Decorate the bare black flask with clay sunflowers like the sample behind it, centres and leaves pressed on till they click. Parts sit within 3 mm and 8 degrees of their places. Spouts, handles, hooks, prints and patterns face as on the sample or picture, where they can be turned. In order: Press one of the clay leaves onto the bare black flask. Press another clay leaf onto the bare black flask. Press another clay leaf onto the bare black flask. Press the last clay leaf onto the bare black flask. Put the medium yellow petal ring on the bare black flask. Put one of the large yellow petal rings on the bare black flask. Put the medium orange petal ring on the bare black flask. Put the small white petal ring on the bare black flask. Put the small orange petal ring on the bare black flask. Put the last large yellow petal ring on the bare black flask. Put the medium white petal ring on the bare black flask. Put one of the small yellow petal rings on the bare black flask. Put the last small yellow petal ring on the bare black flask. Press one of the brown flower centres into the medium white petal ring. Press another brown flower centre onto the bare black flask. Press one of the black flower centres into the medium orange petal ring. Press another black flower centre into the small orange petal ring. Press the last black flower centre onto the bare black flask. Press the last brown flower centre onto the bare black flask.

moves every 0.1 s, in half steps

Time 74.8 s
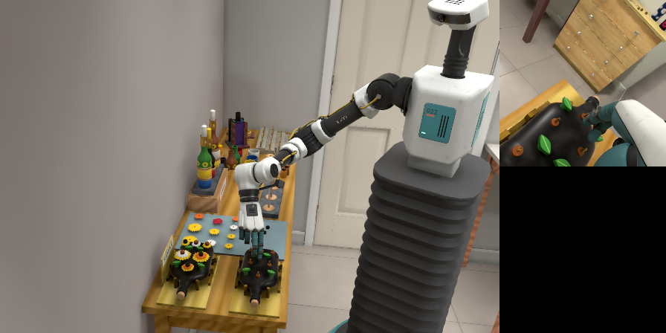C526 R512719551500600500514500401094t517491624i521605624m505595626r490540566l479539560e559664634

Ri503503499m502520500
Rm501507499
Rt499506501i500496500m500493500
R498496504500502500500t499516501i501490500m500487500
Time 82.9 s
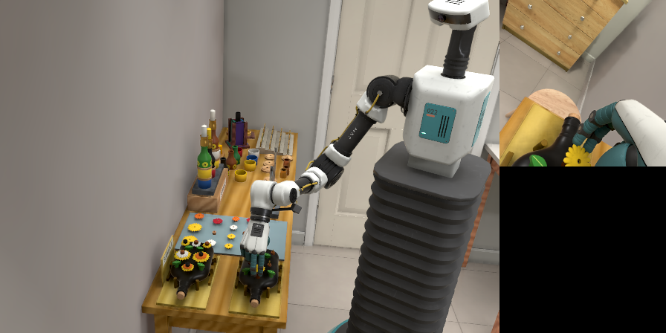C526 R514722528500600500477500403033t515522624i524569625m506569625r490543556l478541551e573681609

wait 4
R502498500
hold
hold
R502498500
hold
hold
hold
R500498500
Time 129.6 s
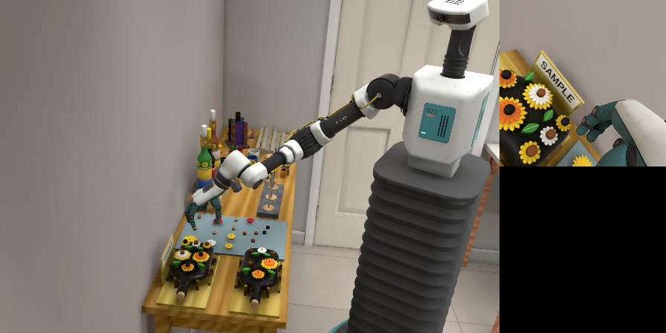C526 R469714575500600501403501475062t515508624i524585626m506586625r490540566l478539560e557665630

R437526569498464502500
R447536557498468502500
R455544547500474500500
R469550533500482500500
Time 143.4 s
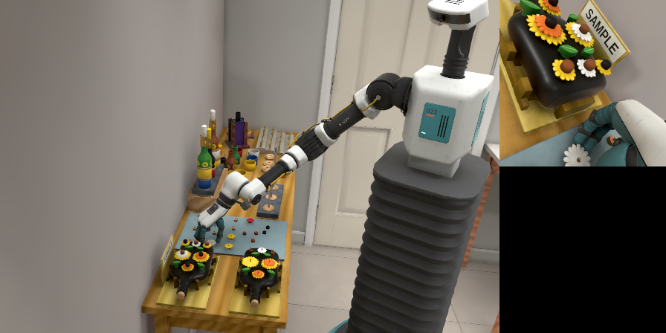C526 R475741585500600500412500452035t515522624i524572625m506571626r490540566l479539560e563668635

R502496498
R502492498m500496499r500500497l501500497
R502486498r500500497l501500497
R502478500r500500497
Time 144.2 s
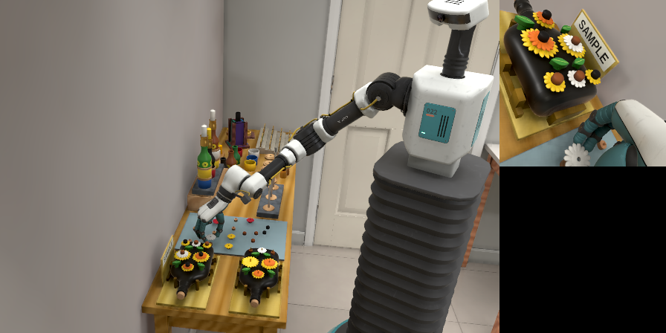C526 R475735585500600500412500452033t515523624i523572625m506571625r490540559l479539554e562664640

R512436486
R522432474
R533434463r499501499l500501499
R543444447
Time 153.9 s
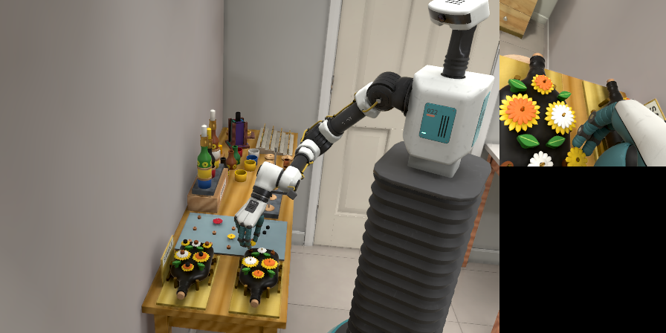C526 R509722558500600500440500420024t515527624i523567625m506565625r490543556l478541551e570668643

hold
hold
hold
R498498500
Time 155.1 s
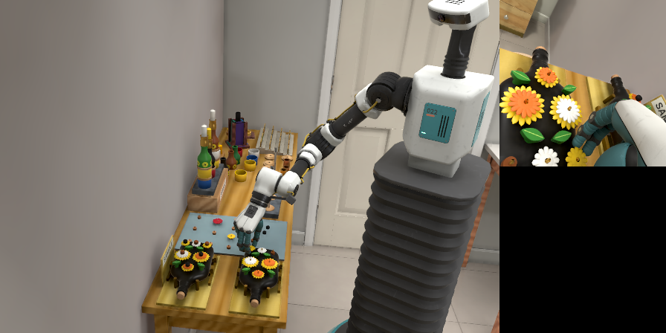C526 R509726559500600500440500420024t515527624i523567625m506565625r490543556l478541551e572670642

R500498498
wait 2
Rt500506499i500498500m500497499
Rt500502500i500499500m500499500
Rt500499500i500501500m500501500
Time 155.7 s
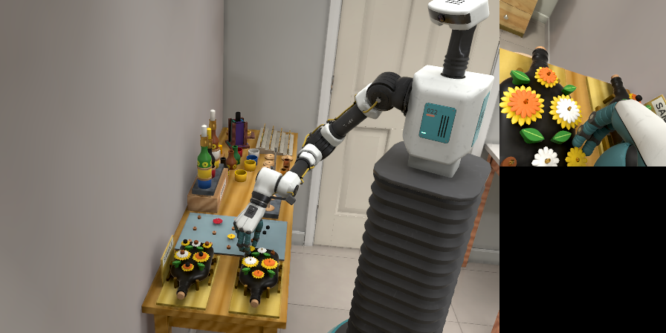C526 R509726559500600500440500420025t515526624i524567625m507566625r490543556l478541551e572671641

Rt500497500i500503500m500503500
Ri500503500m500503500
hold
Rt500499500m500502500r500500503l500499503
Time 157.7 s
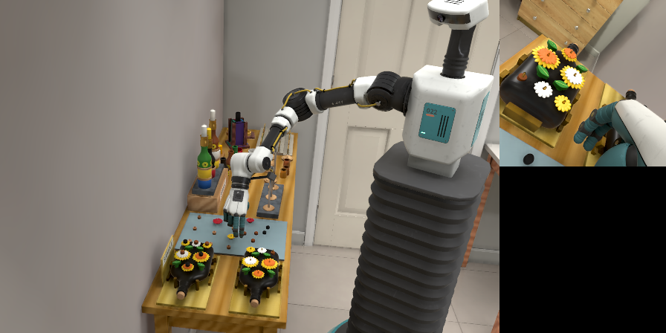C526 R499724579499600501487500401037t515521624i524573625m507573625r490540566l478539560e551637653

R481524550500458498500
R481524550500458500500
R483526546500462500500
R485528544500466500500
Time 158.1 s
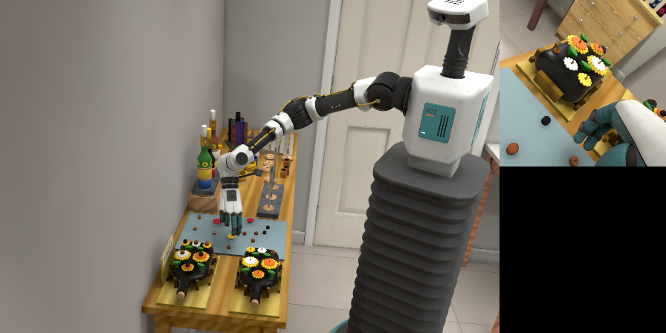C526 R495729589499600500515500401037t515521624i524573625m507573625r490540566l478539560e551645647

R487526536500470500500
R492526528502476500500
R494522518502484500500
R498520510502490500500
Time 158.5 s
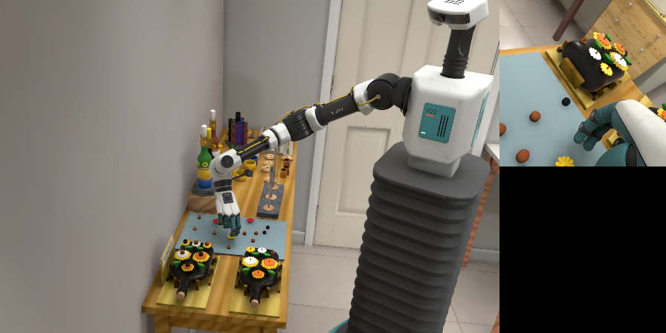C526 R493735595500600500531500405037t515521624i524573625m507573625r490540566l478539560e551652638

R500514506
R502508502
R504502500
hold
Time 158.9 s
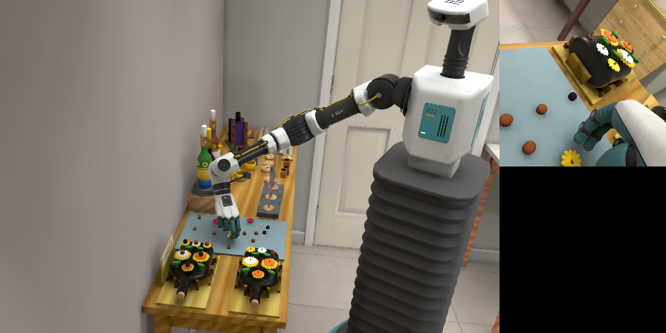C526 R492738596500600500534500406037t515521624i524573625m507573625r490540566l478539560e551655635

hold
hold
hold
R502506498
R502514498
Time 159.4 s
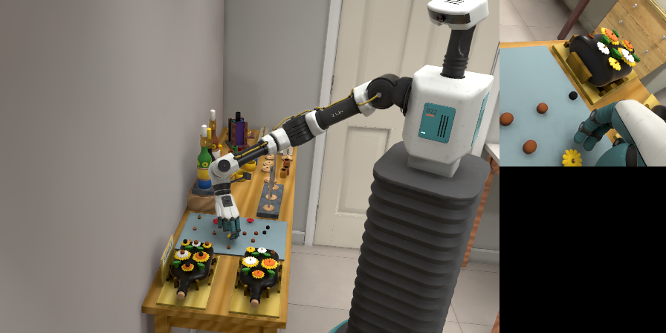C526 R492739596500600500534500406037t515521624i524573625m507573625r490540566l478539560e551655635

R504516498
R504510498
hold
R504498500
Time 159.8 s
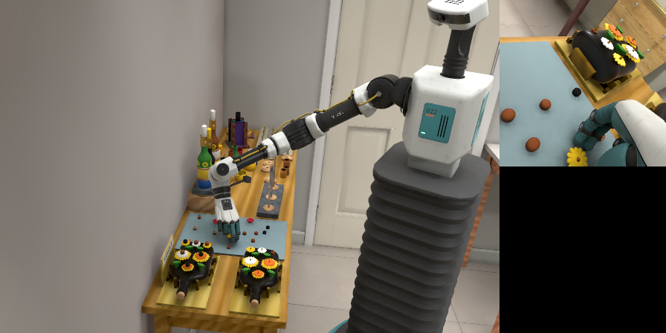C526 R492742596500600500534500406037t515521624i524573625m507573625r490540566l478539560e551657631

hold
Rt500505500i500495500m500495500
hold
Rt500505500m500495500
Rt500505500i500495500m500495500
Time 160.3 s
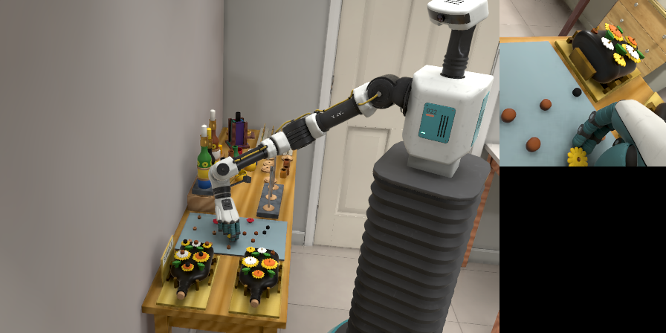C526 R492742596500600500534500406028t515525624i524568625m507568625r490540566l478539560e551657632

Rm500495500
Rt500499500i500495500m500499500
Rt500505499i500499500m500498499r500500499
Rt501510497i499498499m499496498r500500497l501500498
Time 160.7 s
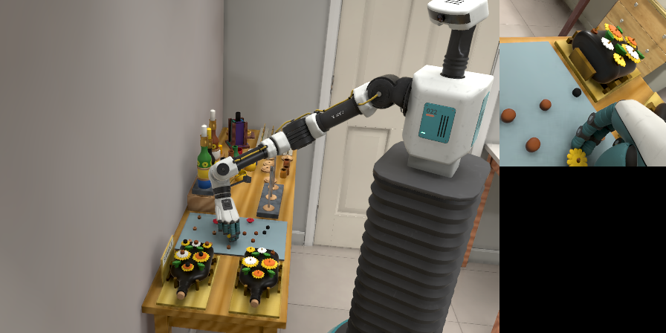C526 R492742596500600500534500406026t515526625i524566626m507566626r490540566l478539560e551657632

R502494500t501511497
R502488498t501511498i499496499m500495499r500500497l501501497
R502482498t500509498m500494498r500500497
R504476500i500495499r500500497l501500497
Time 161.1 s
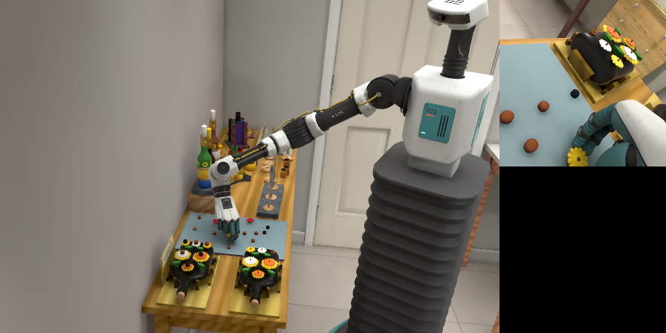C526 R492740596500600500534500406024t515527624i523566626m506566626r490540562l479540556e551656633

R506470498r500500497l500500498
R510464492
R516458482r500501497l500500498
R527450470
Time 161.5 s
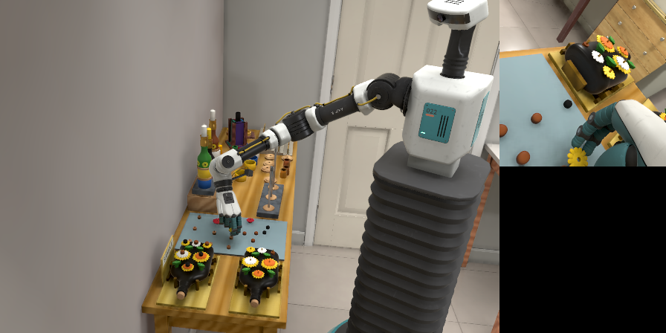C526 R494733594500600500534501406024t515527624i524566625m506566626r490540559l479540554e551652639

R539444457t501509498r500501498l500501498
R551440445
R561442435r500501498l500501498
R567446427
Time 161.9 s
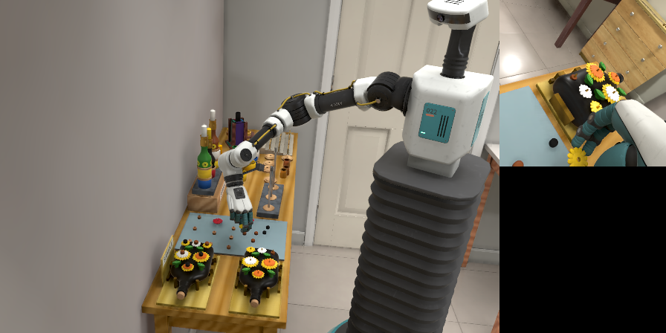C526 R504722583499600501534501406024t515527624i524566625m506566626r490541557l478541552e549640649

R569454421
R571464419r499502499l500501499
R569476421
R565486427
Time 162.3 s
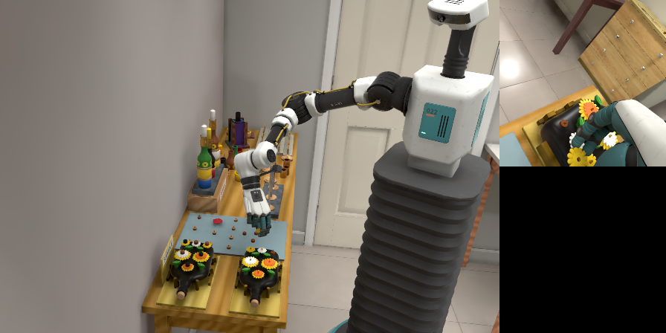C526 R518716567500600501534501406024t515527624i524566625m506566626r490543555l478542551e550639650

R553494437498500500500
R545500447
R533506461
R522508474
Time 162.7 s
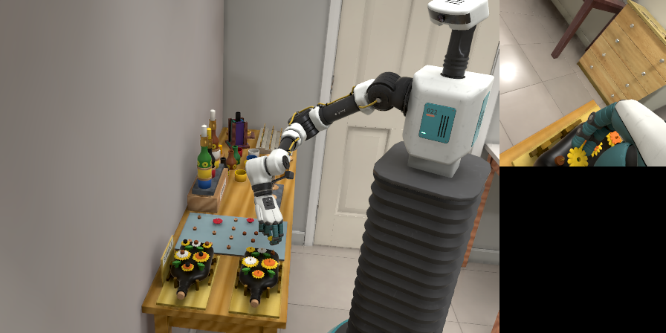C526 R525716558500600500534500406024t515527624i524566625m506566626r490543555l478542550e557654646

R512510486
R506508494
R502506498
hold
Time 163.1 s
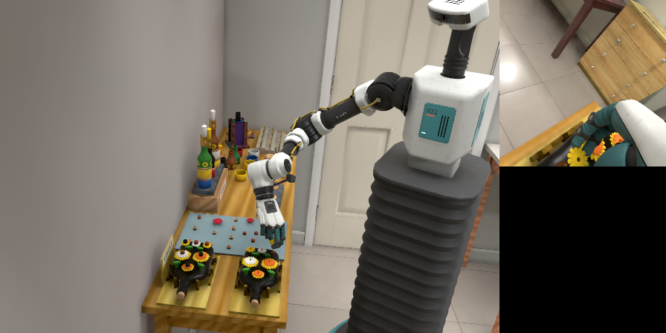C526 R527719556500600500534500406024t515527624i524566625m506566626r490543555l478542550e559658644

hold
hold
R502504498
R502512498
R502516498
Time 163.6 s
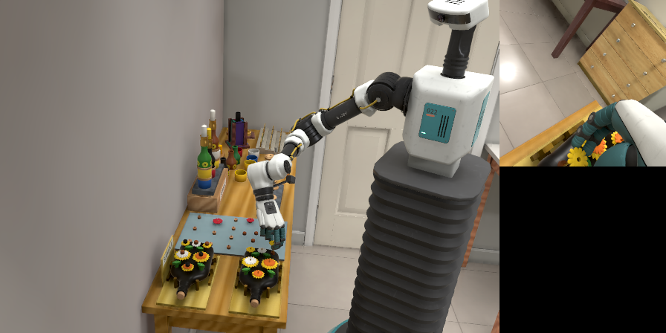C526 R527720556500600500534500406024t515527624i524566625m506566626r490543555l478542550e560660643

R502516500
R502516500
R502516498
R500512498
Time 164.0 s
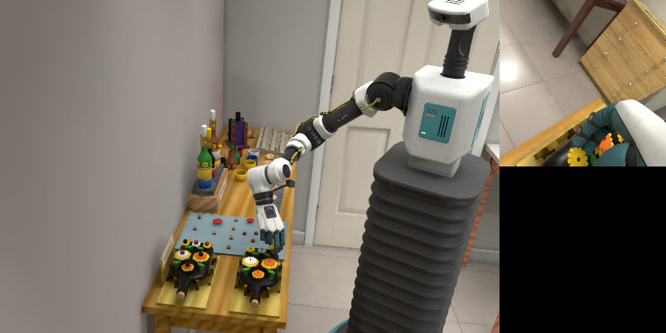C526 R527724556500600500534500406024t515527624i524566625m506566626r490543555l478542550e562663642

R500508498
R502506498i499495498
R502506498
hold
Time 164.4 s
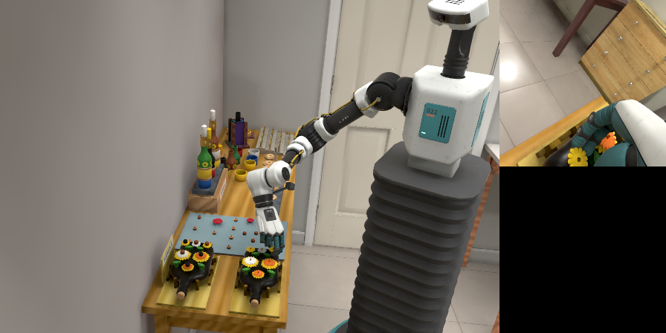C526 R527726556500600500534500406024t515527624i524566625m506566625r490543555l478542550e563664641

hold
hold
Rt501505499i499498500m500497499
Rt500501500i500500501m500499500
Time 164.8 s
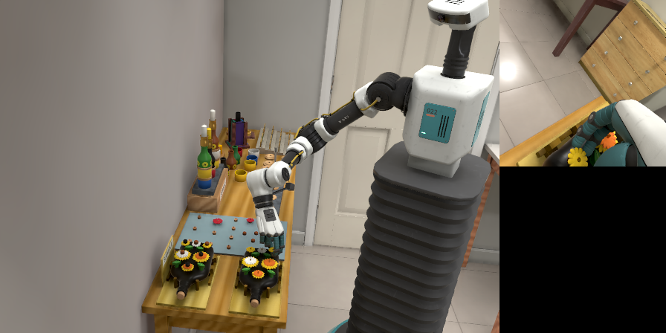C526 R527726556500600500534500406025t515527624i524566625m506566626r490543555l478542550e563665641

Rt500498500i500502500m500502500
Rt500496500i500504500m500504500
hold
Ri500502500m500503500
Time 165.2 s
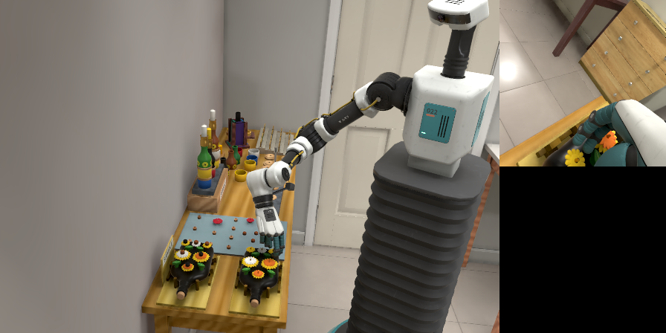C526 R527726556500600500534500406031t515523625i524569625m506569626r490543555l478542550e563665641

Rr500499502l500499501
Rr500498506l501498505
R502494500i500501500r500498505l501497505
R502486498r500498507l501499506
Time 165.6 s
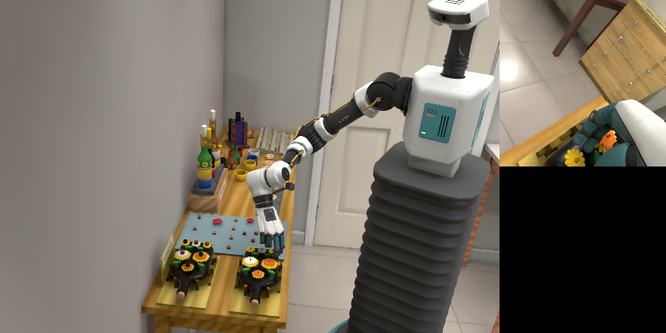C526 R527726556500600500534500406033t515523624i524570625m506571626r490541560l478540554e563664641

R502476498
R502468498r500500504l500500503
R502470500r500500502
Rl500500501
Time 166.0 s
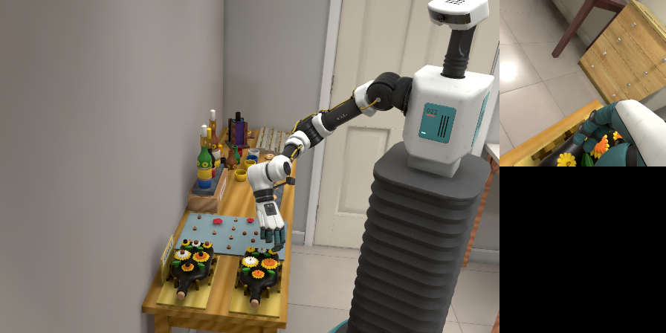C526 R527720556500600500534500406033t515523624i524571625m506571626r490540565l478539559e560660643

Rr500500501l501500501
R502498498
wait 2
Rt500496501i500505502m500496497
Rt499486502i497517503m499483486
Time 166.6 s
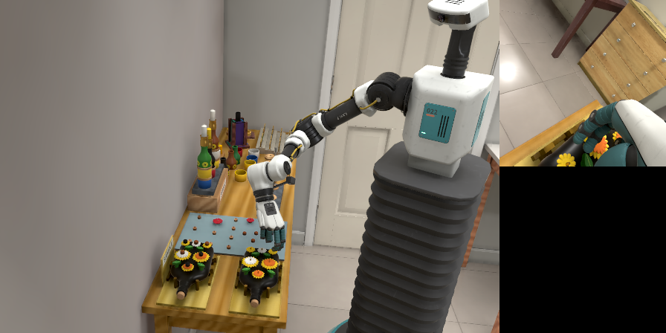C526 R527720556500600500534500406034t515522625i524572626m506570625r490540566l479539559e560660643

Rt500474500i494527500m499476470
Rt500471498i493528497m500478456
Rt501478497i494518496m501489467
hold
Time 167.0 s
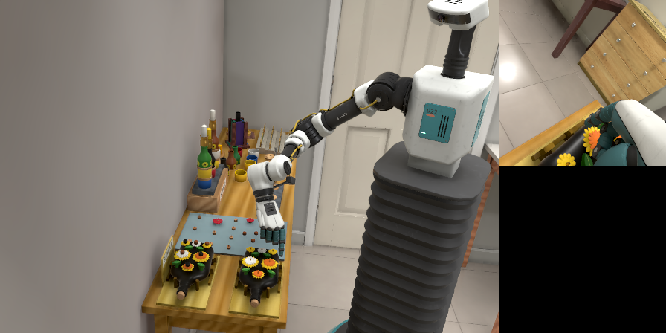C526 R527720556500600500534500406069t515490624i516605624m506543579r490540566l479539559e560660643

Rm501499494
Rm500500496
Rt500505501i500495501
R498494504t500511501i500489501
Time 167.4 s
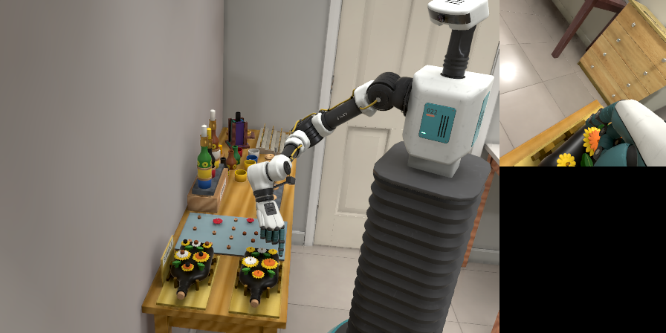C526 R527720556500600500534500406067t516491624i515602625m506543575r490540566l479539559e560660643

R496492510t500515501i500487501
R490492522500498500500t500513497i500487494
R485492532t500511491i500487487
R477494548502496500500t500513483i500487483
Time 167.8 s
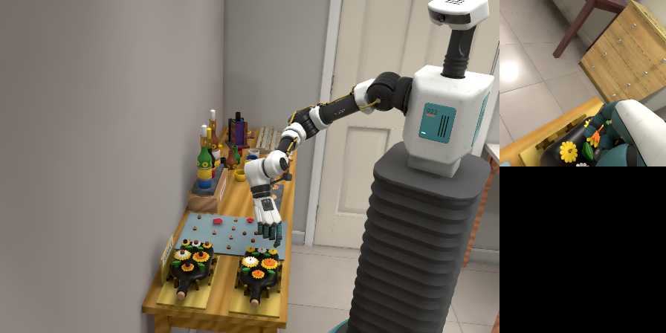C526 R525719561500600500534500406043t516507621i515585619m506543575r490540566l479539559e557653647

R473498558502496500500i501490488
R467502565500496500500t500511490i501490494
R465506571500496500500t501511496i502490499
R463512575500494500500t501510499i500495500
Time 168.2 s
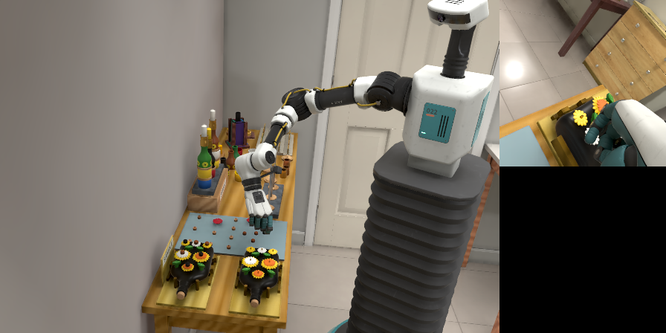C526 R518720574500600500537500407022t516520607i517571607m506543575r490540566l479539559e550636652

R465520575500494500500t501508500i500495500
R465528575500494500500t500498500i500499499
R465534573t500500499i501494498m500500498r500500498l500500498
R467540567500496500500t500500499i500498500m500501500r501500500l500500501
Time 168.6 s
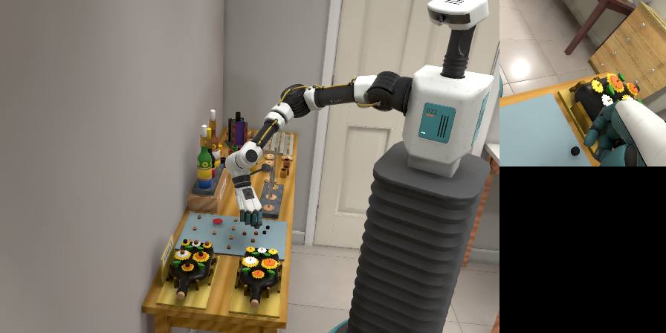C526 R510726589500600500541500409016t517525606i517567607m506543574r490540566l479539559e549633652

R469544563500496500500t500503500r500500501l500500501
R477544552502496500500t500502500i500499500r500500501l500500501
R483542542502496500500t501507498i502492497m500500498r499500498l500500498
R490540528t500502499i500498499m500499500r500500499l500500499
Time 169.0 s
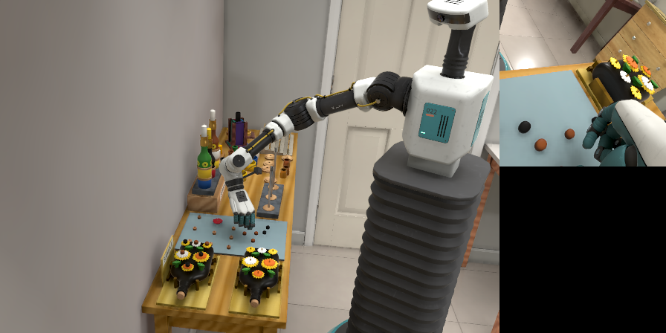C526 R505735600500600500543500410010t517529606i518564606m506544574r490540566l479539559e552645650

R494536516t501506498i501495498m500500498r500500498l500500498
R498528506t500498501i499505502m500500501r500500501l500500501
R500520500i499504502
R502510498t500496502
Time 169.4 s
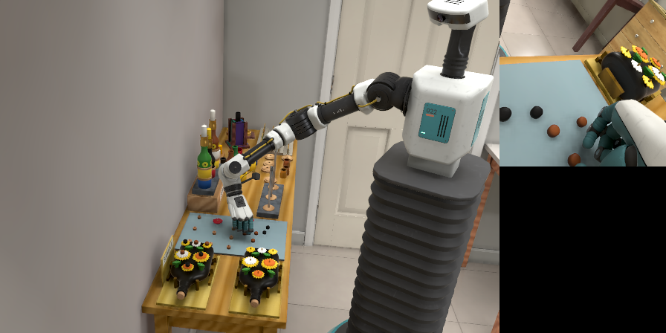C526 R504743603500600500543500410010t517530606i518565607m506543574r490540566l478539559e554652645

Rt500498501m500500501
hold
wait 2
R502508500
R502518500
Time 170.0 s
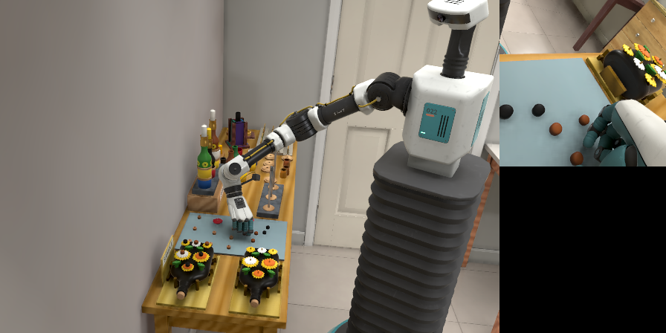C526 R504743603500600500543500410011t518529606i517565608m506543574r490540566l478539559e555653644

R504518498
R502510498
hold
hold
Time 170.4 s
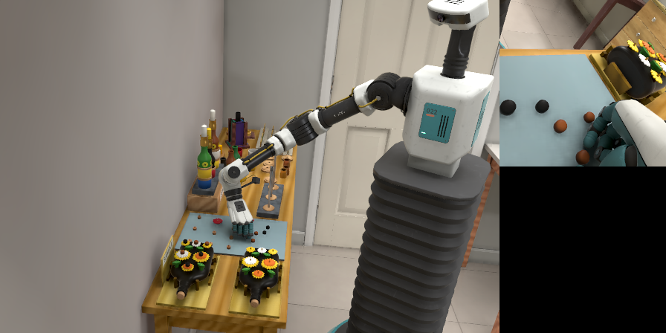C526 R504747603500600500543500410011t517528606i518565607m506543574r490540566l478539559e555656641

hold
R502498498t500505500i500496501
hold
Ri500496501
Ri501495500
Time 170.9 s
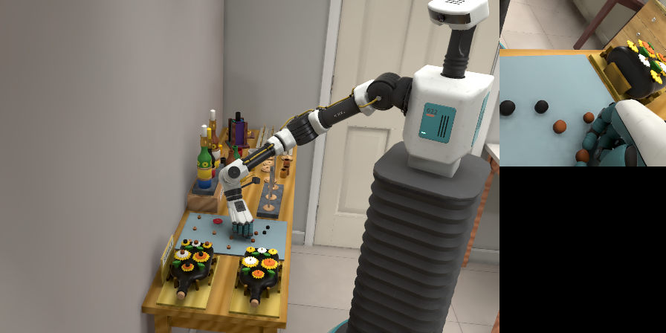C526 R504747602500600500543500410005t518533606i518562608m506543574r490540566l478539559e555656641

Rt500501500
Rt500498500i500499500
Rt500500499i500499499m500500499r500500499l501500499
Rt500502498i500497498m500500497r500500497l501500497
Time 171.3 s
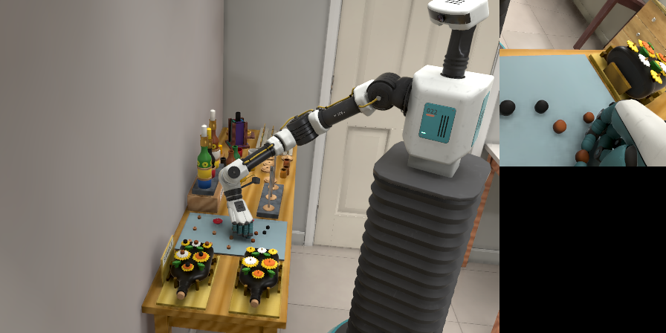C526 R504747602500600500543500410005t517532606i518560607m506543574r490540566l478539559e555656641

hold
Rt501503499i501496499m500500497r500500497
R502492500m500500497r500500497l501501498
R502486500t500503499m500500497l501501498
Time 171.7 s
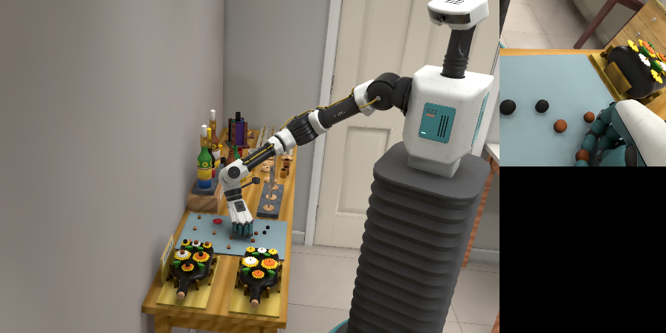C526 R504747603500600500543500410003t518534605i519559607m506543570r490540562l479539556e555656641

R502478496i500496499m500500497r500500497l501501498
R504472488t500504499m500500497r500501497l500500498
R504464476m500500497l500500498
R505456462
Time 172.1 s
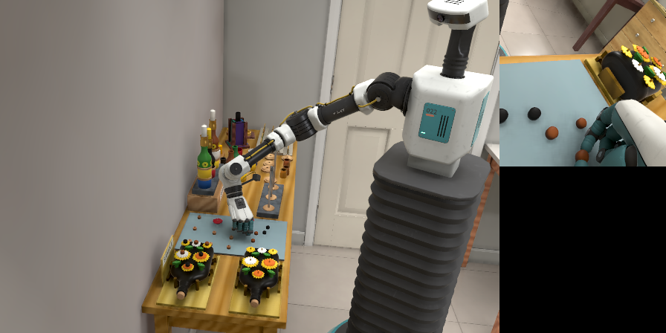C526 R504742601500600500543500410003t518534606i518559607m506544566r490541559l479540553e554652645

R505450444i501495498m500500497r500501498l500501498
R507448430
R510446414
R508446406m500501499r499501499l500501499
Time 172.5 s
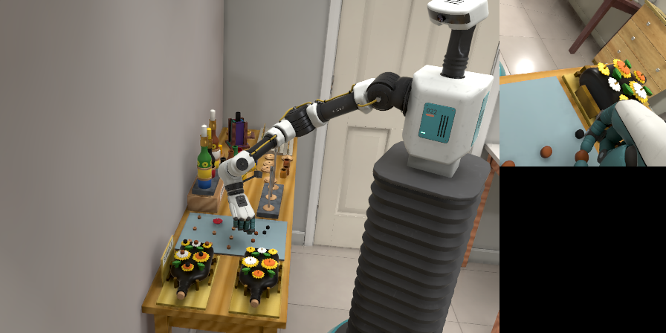C526 R505732587500600500543500410003t518534606i518558608m506544564r490541557l478541552e553650645

R510448400
R510454398
R510462398
R510474398
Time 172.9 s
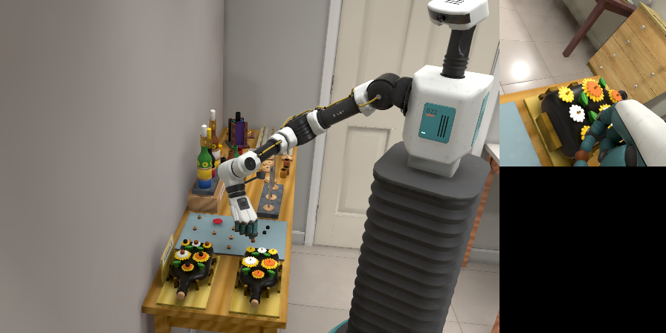C526 R506724567500600500543500410003t518534606i518558608m506544563r490542556l478542551e553657637

R510484402
R508492408
R507498422
R507504436
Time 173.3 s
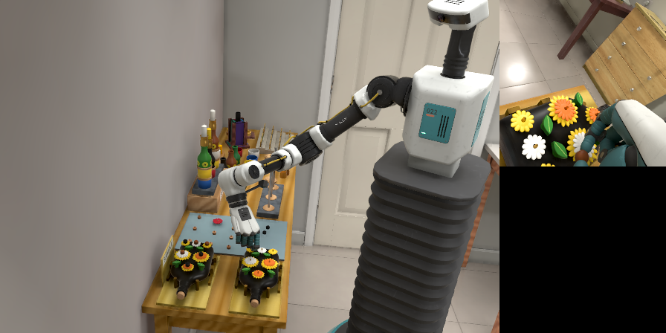C526 R507722549500600500543500410003t518534606i518558608m506544563r490542556l478542551e556667619

R507508454
R505508470
R504508484
R502508494
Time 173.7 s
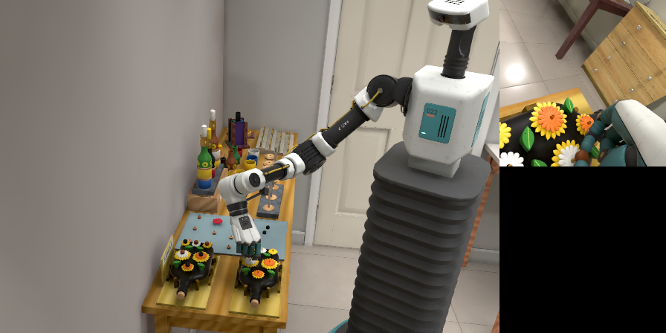C526 R508724542500600500543500410003t518534606i518558608m506544563r490542556l478542551e557670610

R502506500
hold
hold
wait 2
R502498498
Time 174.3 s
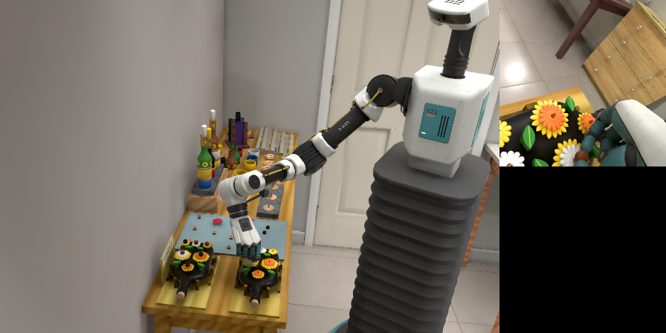C526 R508725542500600500543500410003t518534606i518558608m506544563r490542556l478542551e558670610

R502502498
R502506498
R502508500
R502506500
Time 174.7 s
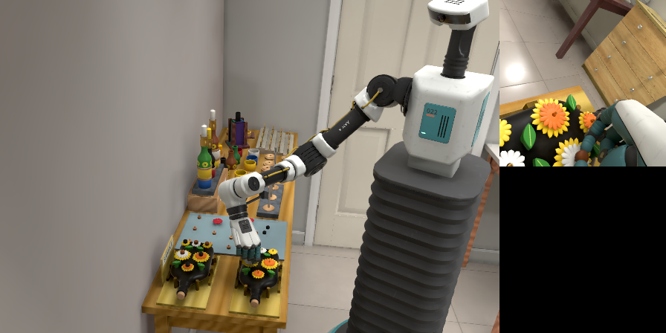C526 R508727541500600500543500410003t518534606i518558608m506544563r490542556l478542551e558671609

R502502500
hold
hold
Rt500503499i501496498
